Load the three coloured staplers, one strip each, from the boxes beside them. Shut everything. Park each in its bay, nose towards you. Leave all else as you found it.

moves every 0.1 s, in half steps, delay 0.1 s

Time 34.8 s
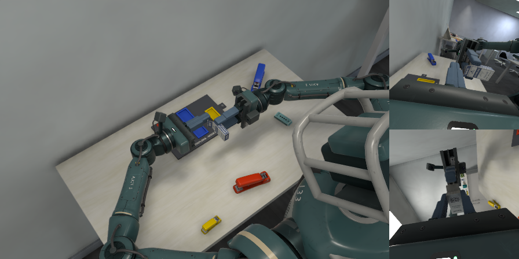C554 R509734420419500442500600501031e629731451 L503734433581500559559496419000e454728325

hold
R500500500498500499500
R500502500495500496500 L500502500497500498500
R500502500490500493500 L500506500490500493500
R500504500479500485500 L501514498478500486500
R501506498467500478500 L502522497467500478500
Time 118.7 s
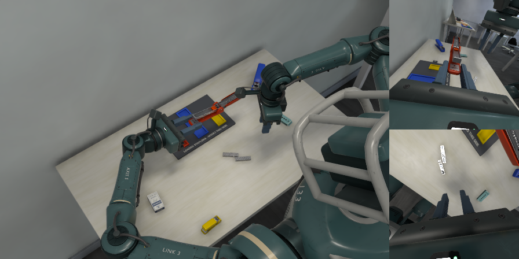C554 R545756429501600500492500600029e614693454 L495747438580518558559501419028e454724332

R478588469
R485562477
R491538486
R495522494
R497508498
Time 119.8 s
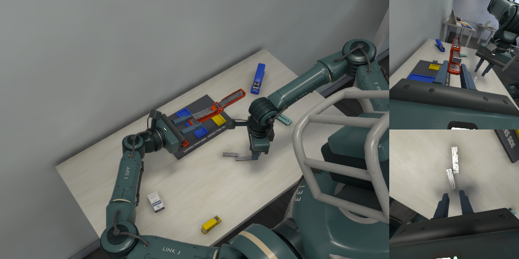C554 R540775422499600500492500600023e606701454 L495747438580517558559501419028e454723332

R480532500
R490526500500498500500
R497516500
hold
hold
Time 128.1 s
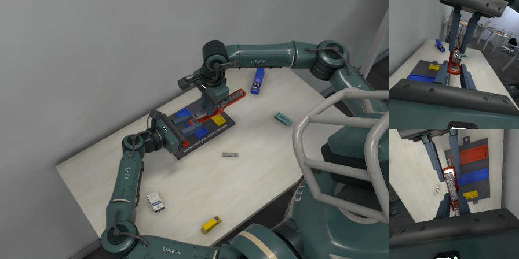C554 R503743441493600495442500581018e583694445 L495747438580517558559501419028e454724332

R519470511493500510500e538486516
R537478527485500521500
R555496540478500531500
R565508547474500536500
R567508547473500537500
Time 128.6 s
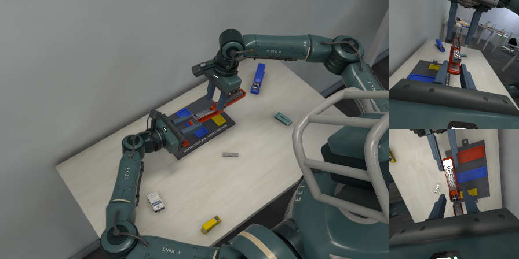C554 R512740447476596483442500581040e604697453 L495747438580517558559501419028e454723332

R566506546474500538500
R566504546474500538500
R564506544473500537500
R555508540474498536500
R531518522476500532500
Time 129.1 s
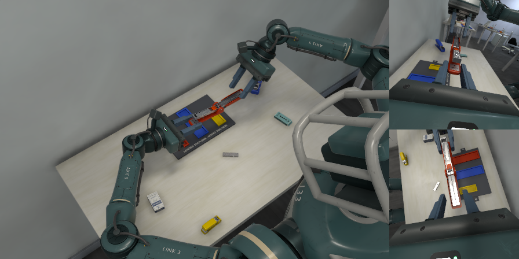C554 R529741459446576462442500582040e631712455 L495747438580517558559501419028e454723332

R500526500480500527500
R482530487483500523500
R478528486486500519500
R485518489491500513500
hold
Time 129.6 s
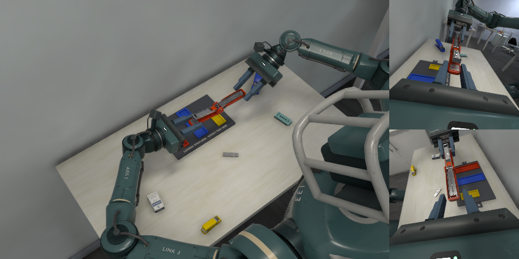C554 R528747459432555452442500582040e634722453 L495747438580518558559501419028e454723332

R498500499
hold
R500500500501500498497
R500500500501500498496
hold
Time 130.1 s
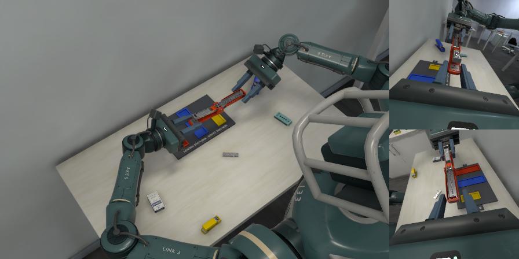C554 R528747458431554452442500582036e634722453 L495747438580517558559501419028e454723332

R500500500500500500497
hold
R500500500500500500497
hold
R500500500500500500497
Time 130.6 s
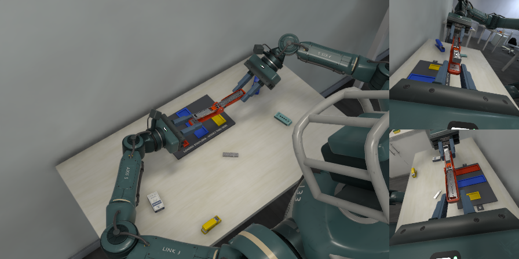C554 R528747458431554452442500582030e634722453 L495747438580517558559501419028e454723332

hold
R500500500500500500497
hold
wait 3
R501482498505500494496
R500466497508500489509
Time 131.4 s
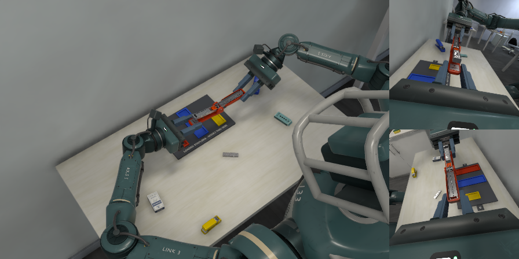C554 R528747458432556452442500582026e634721453 L495747438580517558559500419028e454724332

R496458495509500487500
R494464495506498492500
R494472495506500492500
R492474494506500492500
R490474493507500490500e485470504
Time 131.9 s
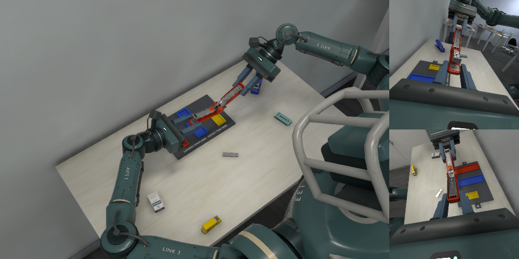C554 R527738457439566457442500582027e630714455 L495747438580517558559501419028e454724332

R490476493507500490500
R487474491507500490500
R485474489506500492500
R485476489506500492500
R484478488507500490500
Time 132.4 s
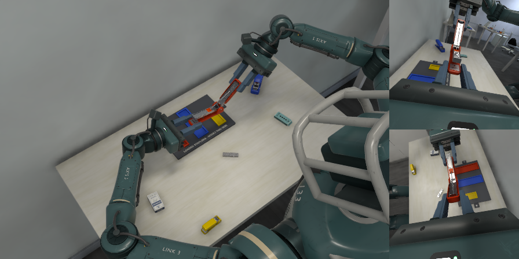C554 R524732455445574462442500582027e625707455 L495747438580517558559501419028e454724332

R482478487507500490500
R479478485507500490500
R479482485507498490500
R477484483507498490500
R477486483507500490500
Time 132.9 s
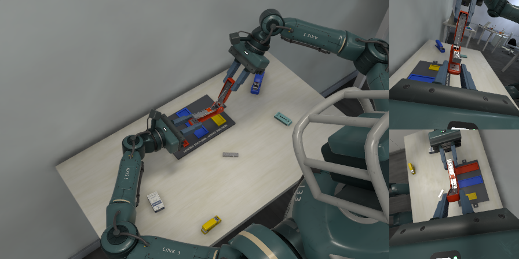C554 R518728451453582467442500581027e616700455 L495747438580517558559501419028e454724332

R477488483507500490500
R477490483507500490500
R477494483507500490500
R477496483507500490500
R477498483506500492500
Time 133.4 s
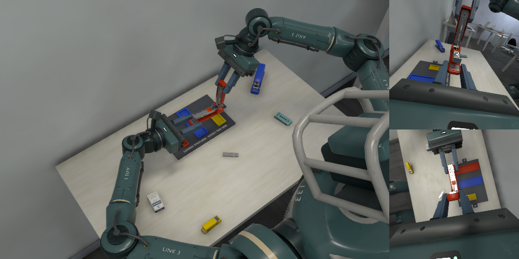C554 R513726447462588473442500582027e607695453 L495747438580517558559501419028e454724332

R477498483506498492500
R476500485506498492500
R476504485507500490500
R477506483507500490500
R477508483507500490500
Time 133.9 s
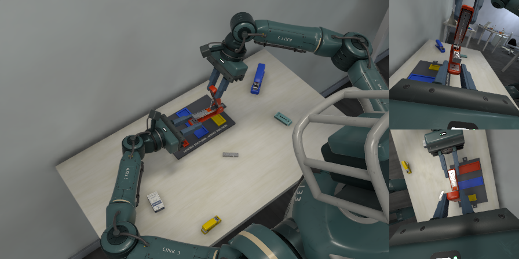C554 R507727443470593479442500581027e597692450 L495747438580517558559501419028e454724332

R477510483507500490500
R476512482507500490500
R477514483507500490500
R479516485507500490500
R479520485507500490500
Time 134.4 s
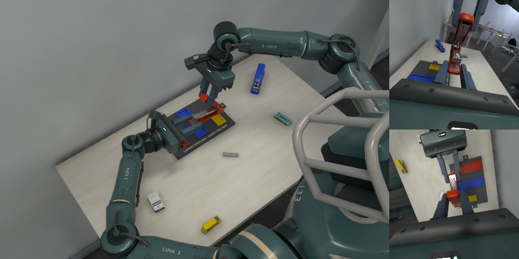C554 R501730439480597486442500582027e587690446 L495747438580517558559501419028e454724332

R481522486507498490500
R482522487507498490500
R484522488507500490500
R485524489507500490500
R487524491506500492500
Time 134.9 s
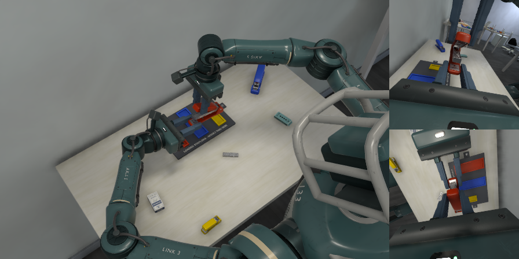C554 R497736436490599493442500582027e578690441 L494747437580517558559501419028e454724332

R489524492506498492500
R492522494505498494500
R494516495504498495500
R495510496502500497500
R498508496
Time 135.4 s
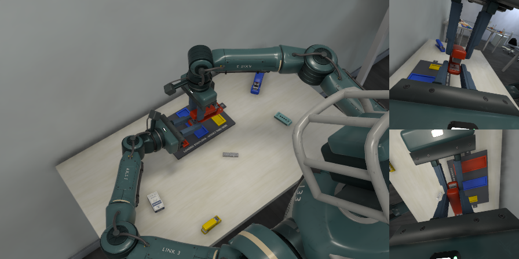C554 R495741435496600498442499581026e573691438 L494748437580517558559501419028e454724332

hold
hold
hold
R497502498499500502507
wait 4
L503496502500500500516
hold
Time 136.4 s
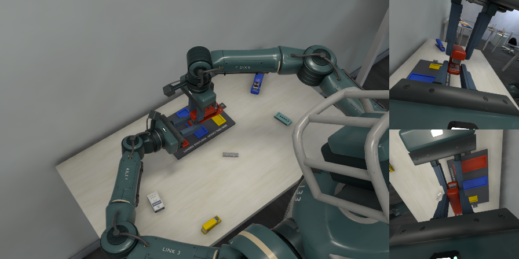C554 R495741435496600498442499581026e573691437 L494748437580517558558501419032e454724332

hold
hold
R502500501501500498500
hold
hold
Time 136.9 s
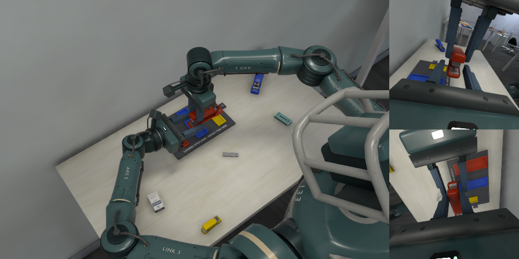C554 R495742435496600498442499581026e573691437 L495747438580517558559501419044e454723332

hold
L476494482
L447488461
L416482441
R498500499500496500500 L402480431
R494504501501480498500 L394478425
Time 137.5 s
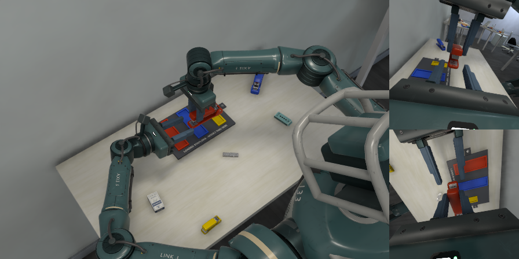C554 R495742435496600498442499581026e573691437 L482745429580518558559501419044e451721322

R489508502501462498500 L396478426e491478454
R483512503503446500500 L410482437
R480512503503438500500 L434486452
R479512505503436500500 L464492474
R479514505503436500500
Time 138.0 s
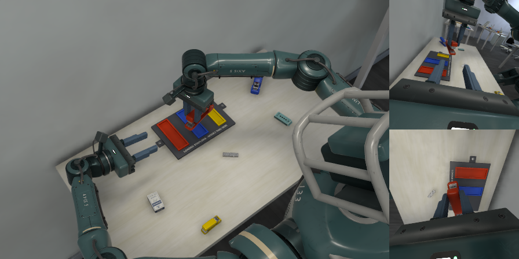C554 R491744435497600498414499551026e567694434 L460740412580518558559501419044e450718314

R483512503503444500500
R486508502503454500500
R486508502503458500500
R486510502501454498500
R483512503501446498500
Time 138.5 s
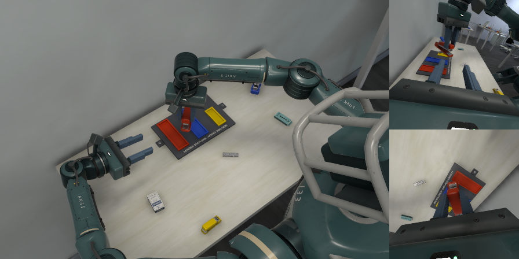C554 R487747436498600499400498507026e562697429 L459740412580518558559501419044e450718315

R480512503503440500500
R483510503503448500500
R486508502503456500500
R488512503501458498500
R486520502501458498500
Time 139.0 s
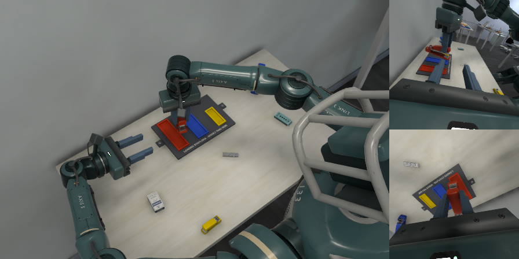C554 R483750437499600500408499462026e556700422 L459740412580518558559501419044e450718315

R489536502501464498500
R492548501503474500500
R496550502502486501500
R497542500
R500530500
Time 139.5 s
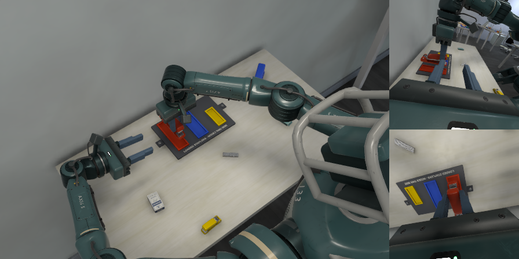C554 R481761437500600500419500441026e554706419 L459740412580518558559501419044e450718315

R500518500
hold
hold
hold
hold
hold
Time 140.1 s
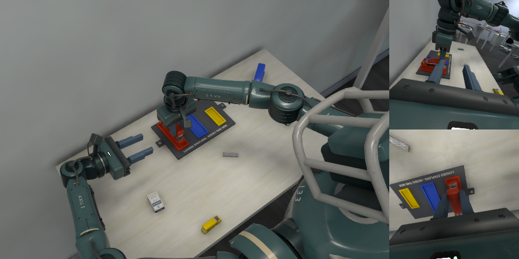C554 R481764437500600500419500441026e554707420 L459740412580517558559501419044e450718315

R498512499500498500500
R497522500
R498524499
R498518499
R500516500
R499512502
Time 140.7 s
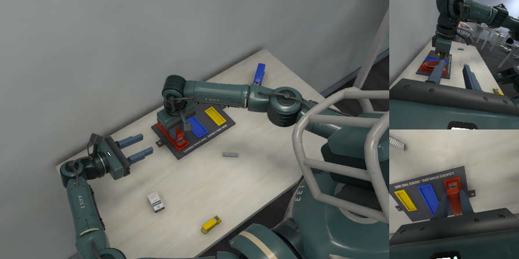C554 R480769437500600500420500440026e553710418 L459740412580518558559501419044e450718315

R500506500
hold
R500500500
hold
hold
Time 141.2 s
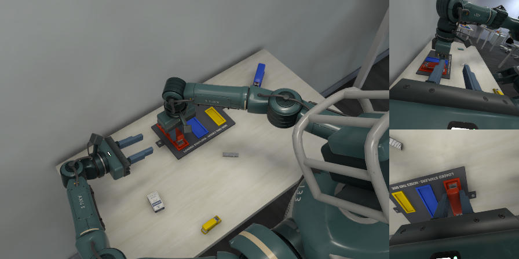C554 R480770437500600500420500440026e553711418 L459740412580517558559501419044e450718315

R500500500
R500502500
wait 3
R500502500
hold
R500502500
hold
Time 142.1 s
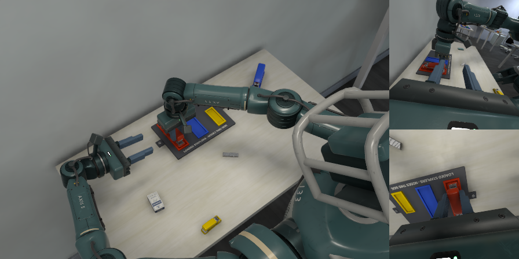C554 R480771437500600500420500440026e553711418 L459740412580517558559501419044e450718315

hold
R500502500500500500514
hold
R500502500
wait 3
R500472500
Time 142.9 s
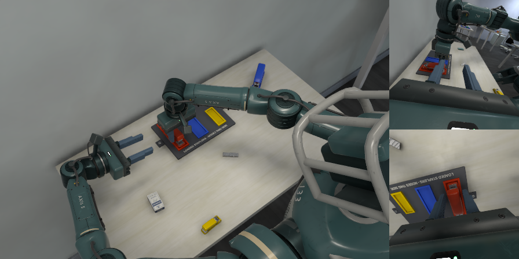C554 R480771437500600500420500440040e553711418 L459740412580517558559501419044e450718315

R502446501500502500516
R510440510500514500500
R521452518500532500500
R534470532500554500500 L500500500
R542486541500570500500
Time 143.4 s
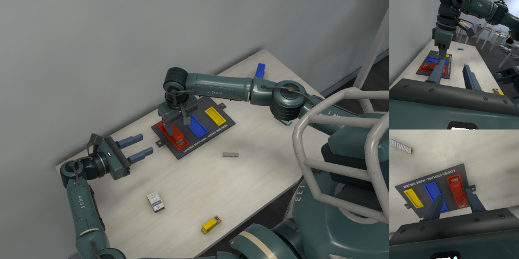C554 R483760440500600500411500453056e558704425 L459740412580517558559501419044e450718315

R549498545498578499500
R551502545499580502500
R550502544499578502500
R546502541500572500500e547488537
R536502532498558499500
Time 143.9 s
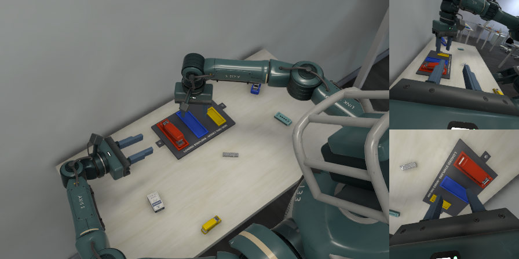C554 R496759451499600500402499520056e571702438 L459740412580517558559501419044e450718315

R528500526500544500500
R532500528500550500500
R542500538500564500500
R547502544500574500500
R544502542500572500500
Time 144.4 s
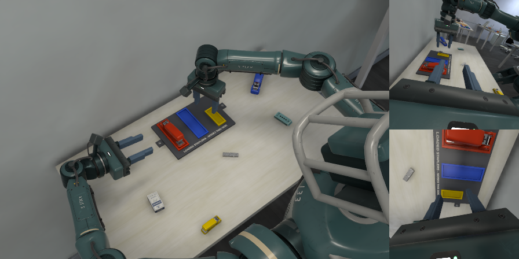C554 R505759460500600500425500567056e580701444 L459740412580517558559501419044e450718315

R535502533500560500500
R528500526500546500500
R533500529500550500500
R541502535500562500500
R546502541500572500500
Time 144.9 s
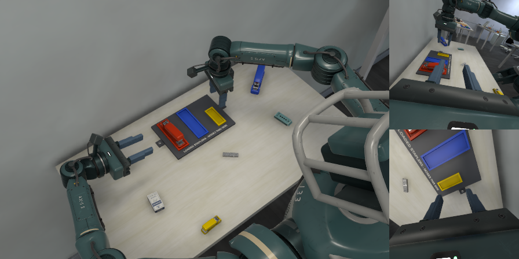C554 R515760469500600500469500595056e588700449 L459740412580517558559501419044e450718315

R546502541500572500500
R538502536500560500500
R530502527500548500500
R530500527500550500500
R538500536500560500500
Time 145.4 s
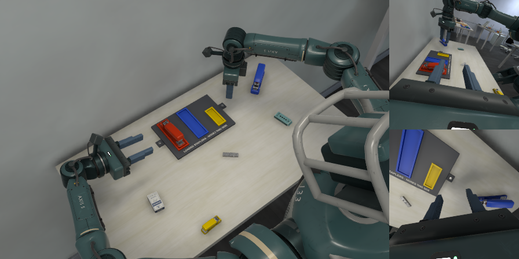C554 R525760478500600500524500597056e596700451 L459740412580517558559501419044e450718315

R546502541500570500500
R548502543500574500500
R538502536500562500500
R530502530500550500500
R530502527500548500500e515494503
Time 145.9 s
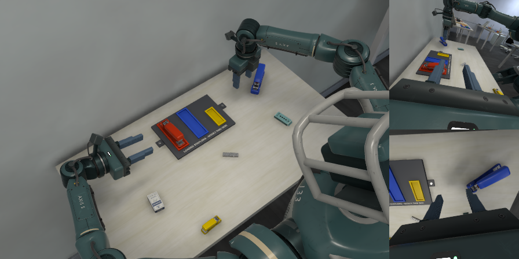C554 R535761488500600500573500568056e603700453 L459740412580517558559501419044e450718315

R536502532500558500500
R543500539500568500500
R550502544500576500500
R551502545500578500500
R550502544500578500500
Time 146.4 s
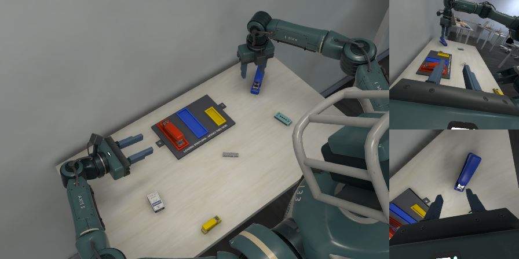C554 R546761497500600500599500516056e608700454 L459740412580517558559501419044e450718315

R542502538500566500500
R532502528500550500500
R520500517500532500500
R510500510500518500500
hold
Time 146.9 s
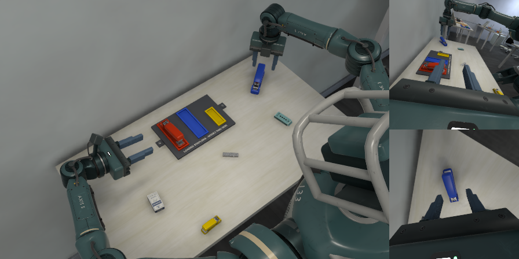C554 R555761505500600500595500469056e610701455 L459740412580518558559501419044e450718315

hold
hold
R500500500
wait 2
R498514516500498500497
R496528532500496500497
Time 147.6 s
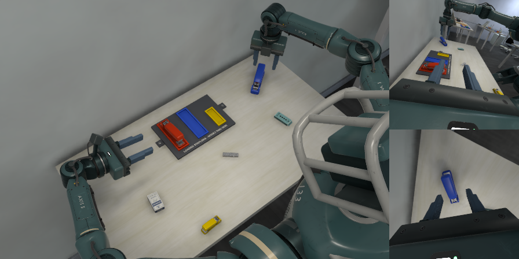C554 R555762507500600500595500468053e609701455 L459740412580517558559501419044e450718315

R496538536500494500497
R496538532
R497536520502498501497
R499534509
R502522501501500498497
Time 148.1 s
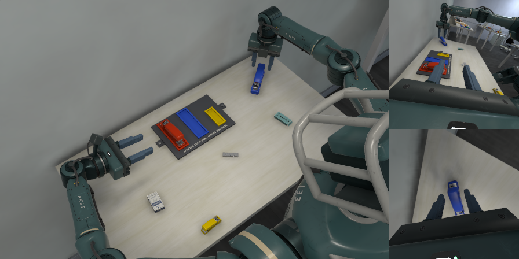C554 R554772513500600500596500471047e598709453 L459740412580518558559501419044e450718315

R500508500
R498500499500500500496
hold
R500500500500500500497
hold
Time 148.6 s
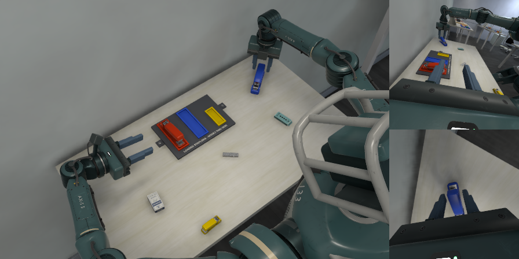C554 R554773513500600500596500471037e598710452 L459740412580518558559501419044e450718315

R500500500500500500497
hold
R500500500500500500497
hold
R500500500500500500497
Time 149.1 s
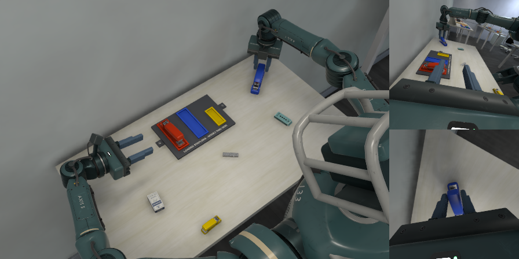C554 R554773513500600500596500471031e598710452 L459740412580517558559501419044e450718315

hold
R500500500500500500497
hold
R500500500500500500497
hold
R500500500500500500497
R500500500500500500497
R500500500500500500497
R500500500500500500497
R500500500500500500497
R500500500500500500497
R500494500500500500497
R500470500500500500497
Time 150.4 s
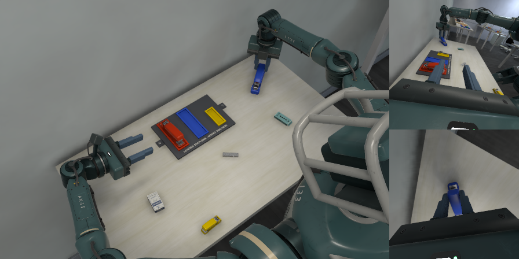C554 R554773513500600500596500471026e598709452 L459740412580517558559501419044e450718315

R498442499500498500497
R491418491500490500497
R483412480500480500497
R469428465500464500497
R458456452500454500497
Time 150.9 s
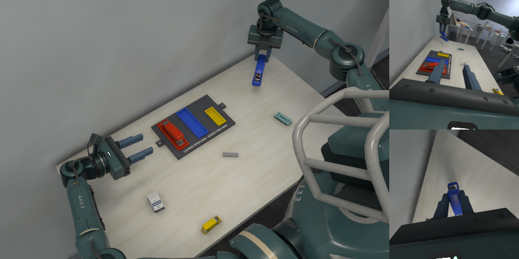C554 R551756510500600500598500481026e600700453 L459740412580517558559501419044e450718315

R457478454500454500500
R460486456499456502500
R452490447497446500500
R440488434500432500497
R436486431500432500497
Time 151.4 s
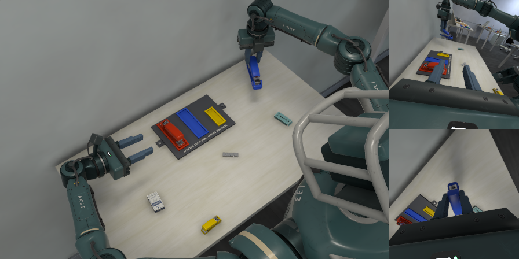C554 R540751497500600500596500527026e600696452 L459740412580518558559501419044e450718315

R444486437500438500497e479486492
R453490449498448499500e475488489
R457490454500454500497e477490491
R450488446500446500500
R438486432499432502500
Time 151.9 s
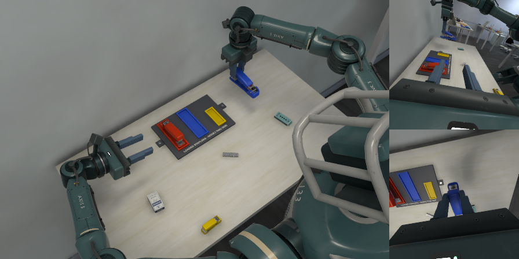C554 R526748482500600501570499571026e594693450 L459740412580518558559501419044e450718315

R439486431498432499497
R448488442500442500497
R455490453500450500500
R457490454500452500500 L503500502
R446488441500442500500 L518504523
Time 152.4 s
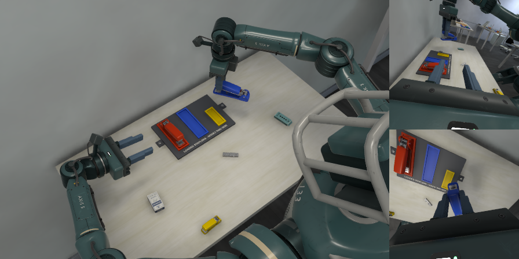C554 R512745467500600500523500597026e584693445 L459740412580518558559501419044e450718315

R436486428500428500500 L537510544
R429484421500420500500 L550514561
R431486422500422500500 L553516566498500499500
R441488435500434500500 L555516570
R457490451500452500500 L554514569e514506552
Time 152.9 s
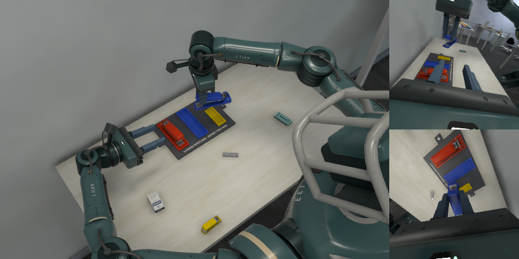C554 R495741448500600500459500591026e569692434 L470743425580517557558500419044e452721326

R474494471500470500500 L548512560e513500547
R485496484500482500500 L539510548e513504537
R493498492 L525508531
L513504517
L504500508
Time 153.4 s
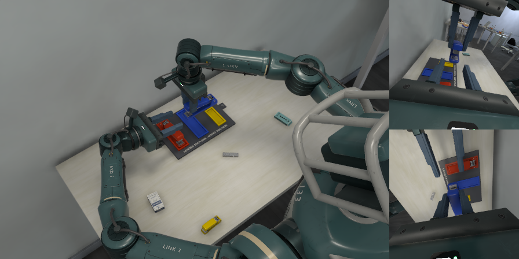C554 R490740442500600500441500581026e564692430 L480745438580517557558500419044e455722335

hold
hold
hold
hold
L520504510
L539508521
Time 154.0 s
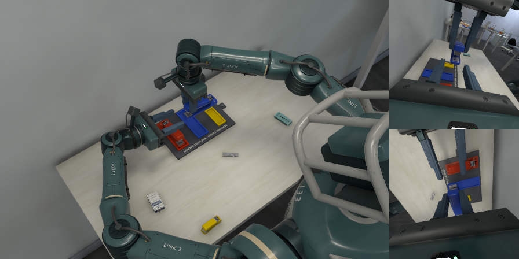C554 R490740442500600500442500581026e565692430 L481745439580517558559500419044e455723336

L550510527
L544508525
L528506516
hold
hold
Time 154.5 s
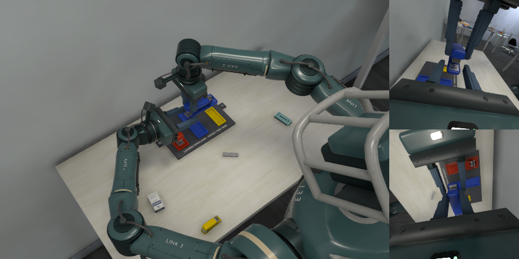C554 R490740442500600500442500581026e565692430 L490747444580517558558500419044e457724339

L500500500500500500495
L500500500
hold
L500500500500500500495
hold
